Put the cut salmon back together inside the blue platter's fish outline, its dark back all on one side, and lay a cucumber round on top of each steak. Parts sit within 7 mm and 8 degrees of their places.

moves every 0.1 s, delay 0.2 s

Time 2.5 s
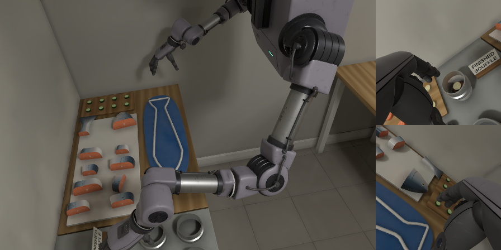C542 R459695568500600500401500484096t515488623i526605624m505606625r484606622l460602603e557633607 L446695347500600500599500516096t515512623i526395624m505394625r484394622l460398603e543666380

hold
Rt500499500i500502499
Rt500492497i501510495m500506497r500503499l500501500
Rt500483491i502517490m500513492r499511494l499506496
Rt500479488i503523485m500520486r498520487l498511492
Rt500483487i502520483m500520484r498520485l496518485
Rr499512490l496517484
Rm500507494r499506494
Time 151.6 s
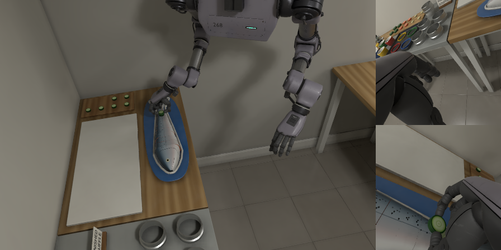C542 R451738533502599490400502502013t515526608i522563609m505544568r488541561l473539555e511653600 L578716456500600500573500568096t515512623i526395624m505394625r484394622l460398603e619661549

R500506500
R500502500t500501500i500499500
R500502500t500499500i500501500
hold
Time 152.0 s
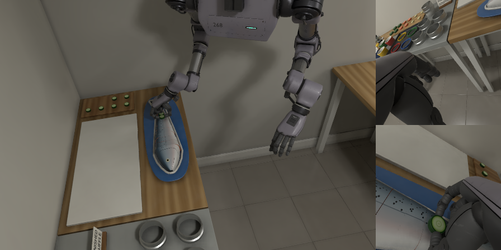C542 R451742533502599490400502502013t515526608i522563609m505544568r488541561l473539555e510654599 L578716456500600500573500568096t515512623i526395624m505394625r484394622l460398603e619661549

Rt500499500i500501500
Rt500498500i500501500
Rt500496500i500503499
Rt500494500i501508500m500500502r500500502l500500501
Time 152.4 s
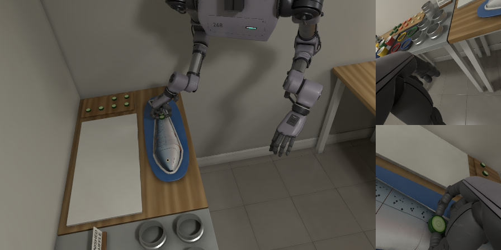C542 R451743533502599490400502502015t515524608i523565610m505544568r488541561l473539555e510654599 L578716456500600500573500568096t515512623i526395624m505394625r484394622l460398603e619661549

Rm500500504r500499503l500499503
Rt500499500m500500504r500499504l500499503
Rm500500503l500499503
Rt501501500m500500502r500500502
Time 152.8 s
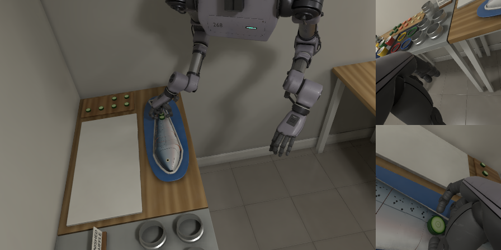C542 R451743533502599490400502502024t515519608i523573610m505543572r489540564l473538558e510654599 L578716456500600500573500568096t515512623i526395624m505394625r484394622l460398603e619661549

R500499500
R500494500m500500501
R500488500
R500478500
R498471499
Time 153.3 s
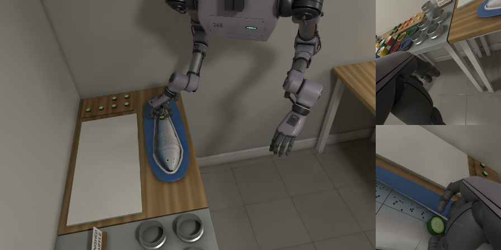C542 R451741533502599490400502502024t516520608i523573610m505543574r489540566l473537559e511653600 L578716456500600500573500568096t515512623i526395624m505394625r484394622l460398603e619661549

R493473496500502500500
R485480491501503500500
R472490484501505500500
R460497480501506500500
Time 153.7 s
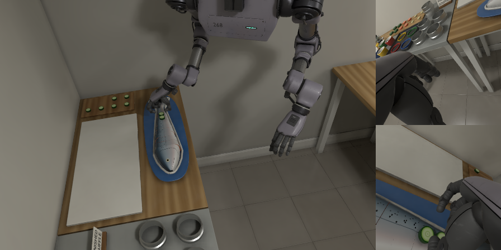C542 R449730532502599490400502504024t516520608i523573610m505543574r489540566l473537559e509652601 L578716456500600500573500568096t515512623i526395624m505394625r484394622l460398603e619661549

R451500481502507500500
R445500484502509500500
R443500491502509501500
R443500498502509501500
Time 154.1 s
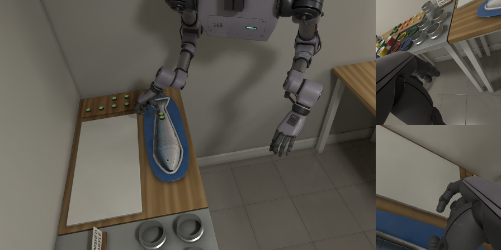C542 R429729523502600492401503515024t516520608i523573610m505543574r489540566l473537559e485660597 L578716456500600500573500568096t515512623i526395624m505394625r484394622l460398603e619661549

R442500506502509500500
R444500512502508500500
R445500518502508500500
R448500522502508500500
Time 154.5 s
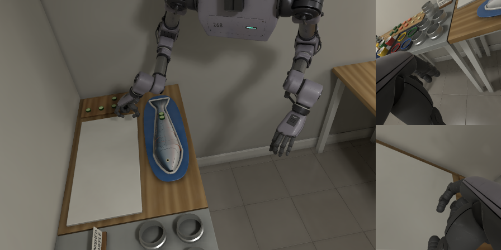C542 R404729525501600494404502527024t516520608i523573610m505543574r489540566l473537559e456654594 L578716456500600500573500568096t515512623i526395624m505394625r484394622l460398603e619661548

R449500526502507500500
R450500530502507500500
R452500533501507500500
R454500535501506500500
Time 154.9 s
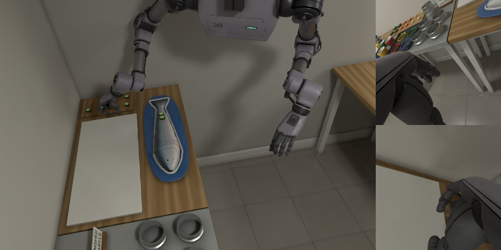C542 R385729534501600496407502536024t516520608i523573610m505543574r489540566l473537559e436639593 L578716456500600500573500568096t515512623i526395624m505394625r484394622l460398603e619661548

R456500536501506500500
R458500537502506500500
R459500539502505500500
R461500540501505500500
